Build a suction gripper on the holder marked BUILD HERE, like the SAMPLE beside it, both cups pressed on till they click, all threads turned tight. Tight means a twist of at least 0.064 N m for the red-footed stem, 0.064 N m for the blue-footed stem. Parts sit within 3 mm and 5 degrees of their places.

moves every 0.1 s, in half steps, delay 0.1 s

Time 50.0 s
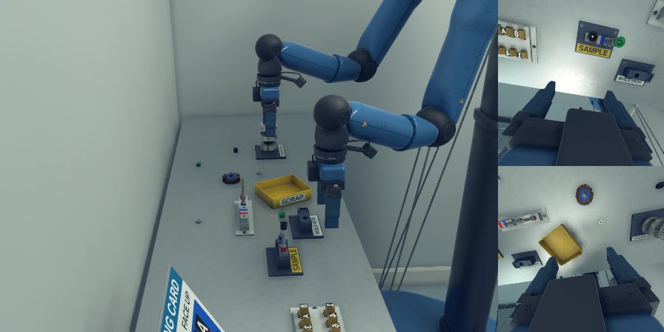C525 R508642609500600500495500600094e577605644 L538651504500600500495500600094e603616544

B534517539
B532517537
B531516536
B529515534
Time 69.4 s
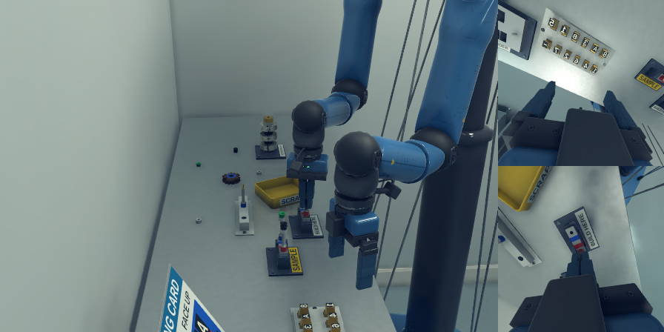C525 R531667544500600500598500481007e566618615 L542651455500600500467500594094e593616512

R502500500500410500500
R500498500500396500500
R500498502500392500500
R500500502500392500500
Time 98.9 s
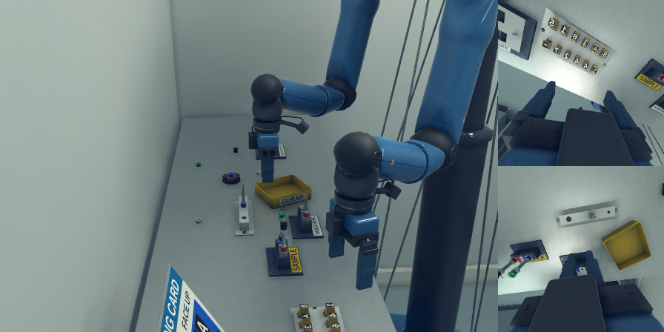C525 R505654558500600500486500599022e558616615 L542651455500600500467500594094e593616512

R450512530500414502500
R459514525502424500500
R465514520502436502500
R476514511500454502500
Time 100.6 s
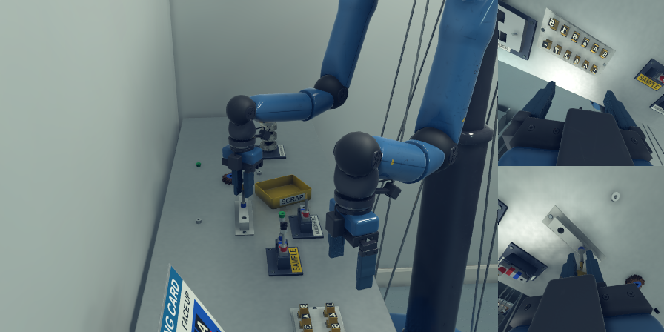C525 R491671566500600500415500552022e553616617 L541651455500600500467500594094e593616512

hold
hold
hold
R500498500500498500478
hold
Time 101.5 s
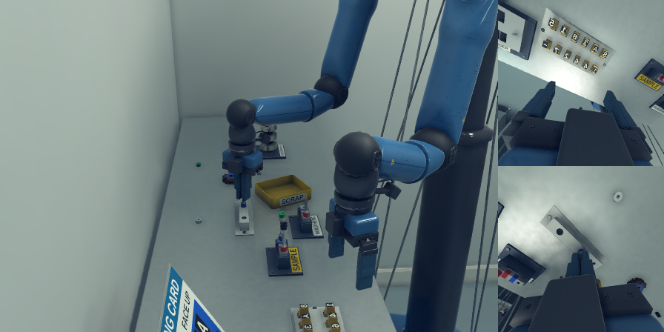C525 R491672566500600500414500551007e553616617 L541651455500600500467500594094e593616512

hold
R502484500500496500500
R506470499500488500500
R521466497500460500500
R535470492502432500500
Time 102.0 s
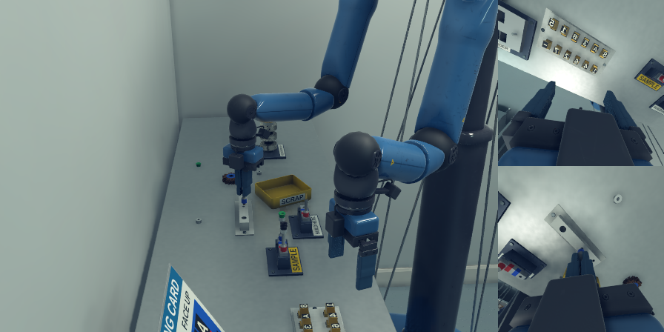C525 R492668566500600500410500544007e554616617 L541651455500600500467500594094e593616512

R546474488502418500500
R552478486500414500500
R554482487500412500500
R554484487500412500500
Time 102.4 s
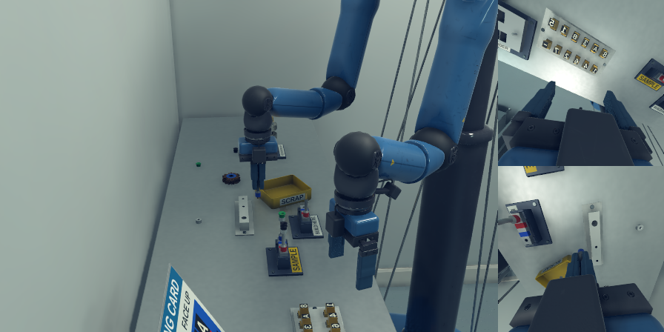C525 R502663563499600500401499484007e558617618 L542651455500600500467500594094e593616512

R554486485500410498500
R554488485500410498500
R554490485500412500500
R554494487500412500500
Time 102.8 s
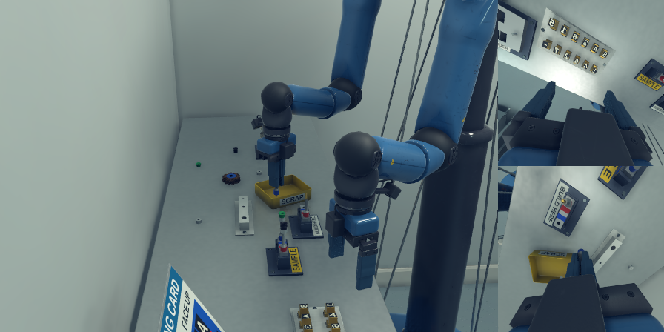C525 R514660560500600500433500425007e563618620 L541651455500600500467500594094e593616512

R554496487500414500500
R552498486500416500500
R546502488500428500500
R535506490500440500500
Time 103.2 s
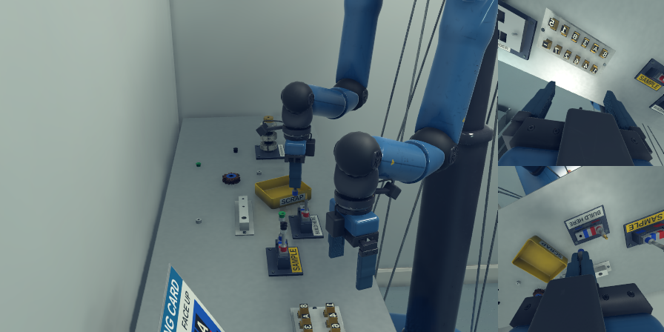C525 R526659557499600500491500400007e568619622 L542651455500600500467500594094e593616512

R523510495500458498500
R512510498500474498500
R506506499500486500500
hold
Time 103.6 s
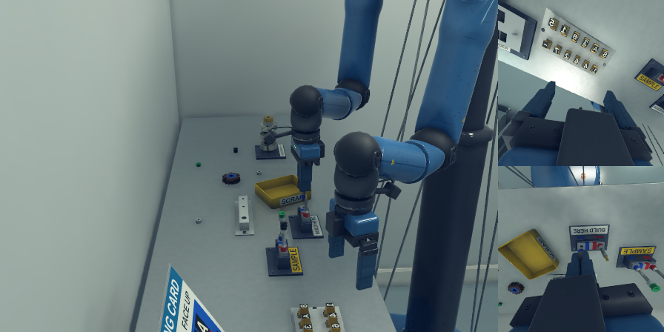C525 R530661556500600500520500402007e569619623 L542651455500600500467500594094e593616512

hold
hold
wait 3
R498512498
R498526498
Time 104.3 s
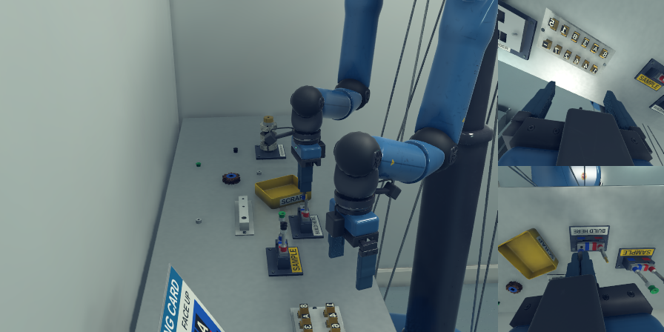C525 R530661556500600500520500402007e570619623 L542651455500600500467500594094e593616512

R500526500
R502520500
R500510500
hold
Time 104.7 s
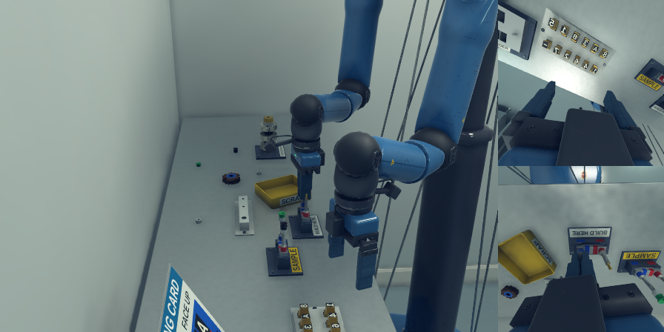C525 R530666555500600500520500402007e570620624 L542651455500600500467500594094e593616512

hold
R500504500500526500500
R500504500500558500500
R500504500500584500500
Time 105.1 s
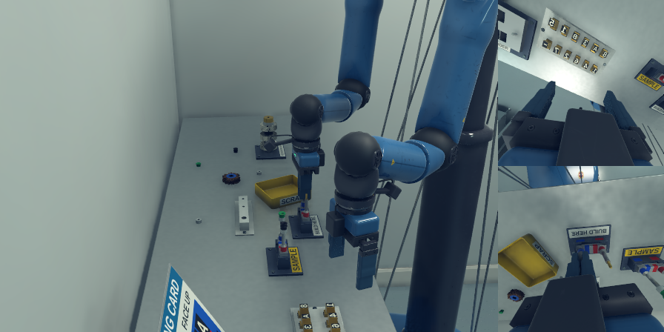C525 R530666555500600500507500400007e570620624 L542651455500600500467500594094e593616512

R500504500500602500500
R500504500500608500500
R500504500500610500500
R500504500500610500500
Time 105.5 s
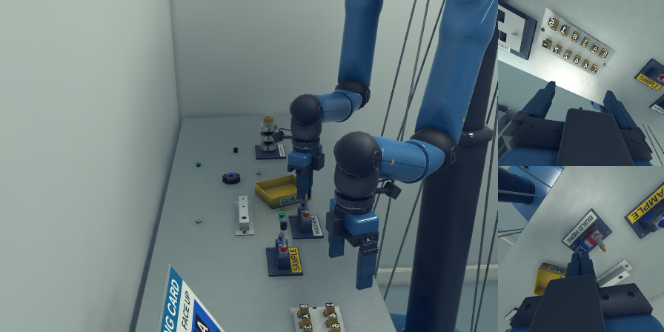C525 R530666555500600500437500422007e570620624 L542651455500600500467500594094e593616512

R500504500500612500500
R500504500500612500500
R500504500500610500500
R500502500500610500500
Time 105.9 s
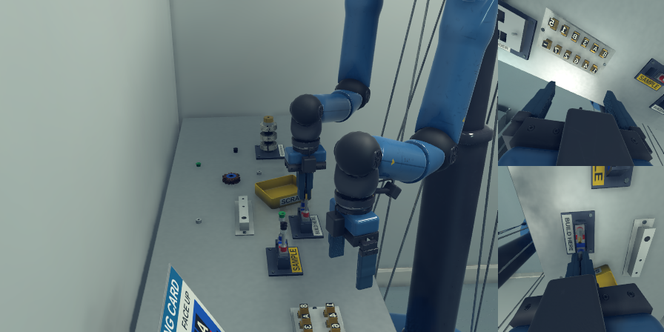C525 R530666556500600500400500494007e570620624 L542651455500600500467500594094e593616512

R500502500500612500500
R500502500500612500500
R500502500500610500500
R500502500500610500500
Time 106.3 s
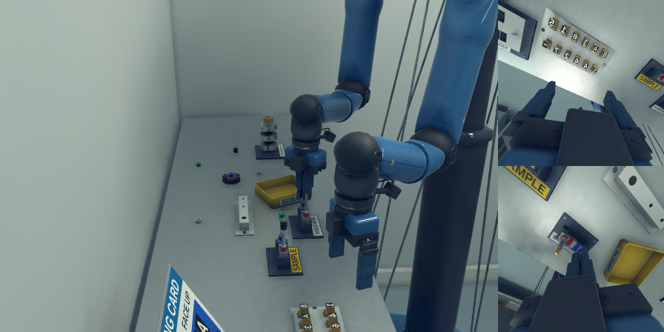C525 R530666555500600500428500569007e570620624 L542651455500600500467500594094e593616512

R500502500500612500500
R500502500500612500500
R500502500500610500500
R500502500498610500500
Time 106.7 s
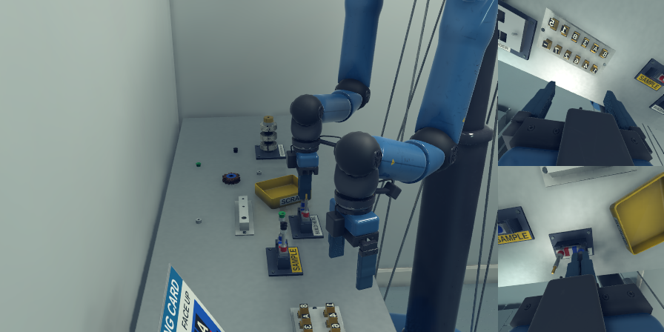C525 R530666555500600500503500600007e570620624 L542651455500600500467500594094e593616512

R500502500498610500500
R500502500500612500500
R500502500500610500500
R500502500500610500500
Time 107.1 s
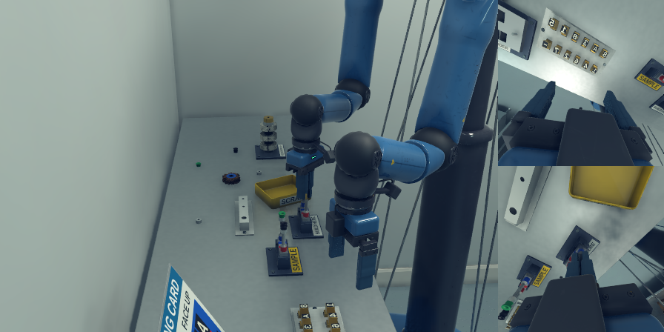C525 R530666555500600500568500573007e570620624 L542651455500600500467500594094e593616512

R500502500500612500500
R500502500498612500500
R500502500498602500500
R500502500500564500500
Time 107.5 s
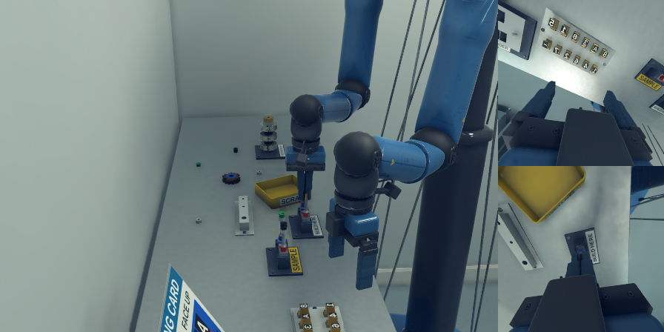C525 R530666555500600500599500489007e570620624 L542651455500600500467500594094e593616512

R500502500500524500500
hold
hold
R500502500500494500510
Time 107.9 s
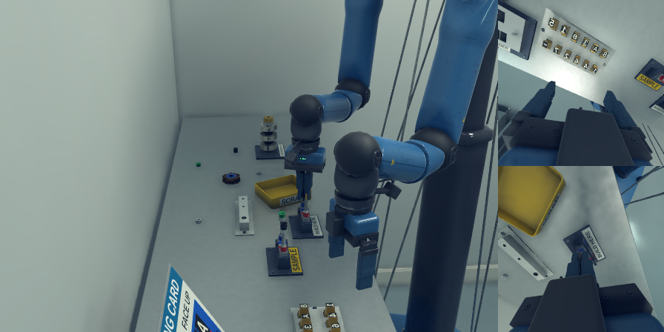C525 R530666555500600500596500471007e570620624 L542651455500600500467500594094e593616512

R500502500500484500507
R500502500500460500500
R500502500500432500500
R500502500500410500500
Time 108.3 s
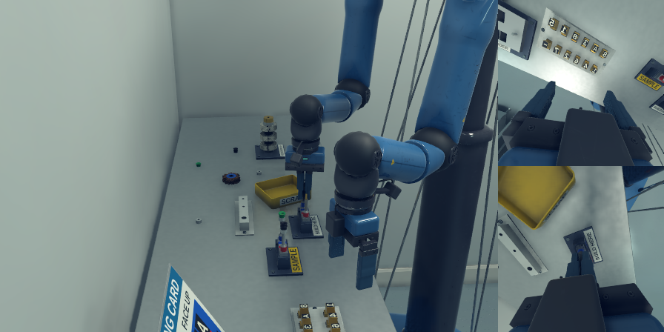C525 R530667555500600500600500492014e570619624 L542651455500600500467500594094e593616512

R500500500500396500500
R502498500500392500500
R502498502500392500500
R500498502500392500500
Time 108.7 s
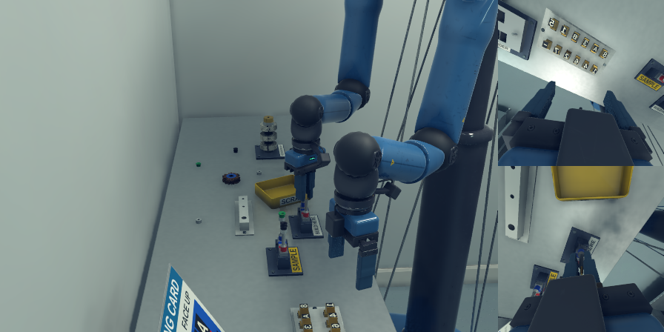C525 R530667555500600500577500564014e570620624 L541651455500600500467500594094e593616512

R500500500500390500500
R500500500500390500500
R500500500500390500500
R500498500500390500500
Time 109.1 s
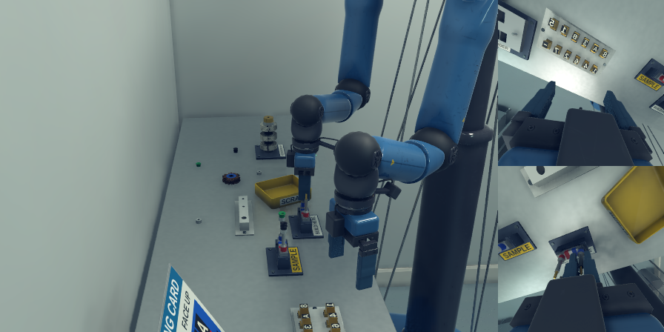C525 R530667556500600500505500600014e570620624 L542651455500600500467500594094e593616512

R500498500500390500500
R500500500500392500500
R500500500500392500500
R500498500500390500500
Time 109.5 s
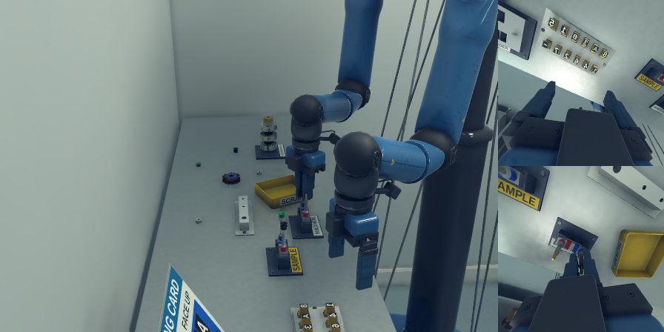C525 R530667555500600500430500571014e570620624 L542651455500600500467500594094e593616512

R500498500500390500500
R500500500500390500500
R500500500502390500500
R500498500500390502500
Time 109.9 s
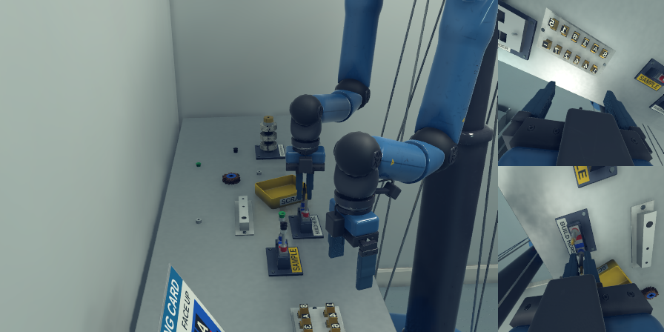C525 R530667555500600500400500496014e570620624 L542651455500600500467500594094e593616512

R500498500500392500500
R502500502500392500500
R500500500500390500500
R500500500500390500500
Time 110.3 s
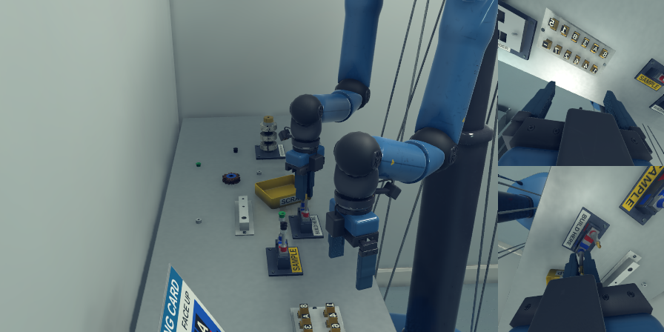C525 R530666556500600500435500424014e570620624 L542651455500600500467500594094e593616512

R500498500500390500500
R500498500500390502500
R500500500500390502500
R502500500500390500500
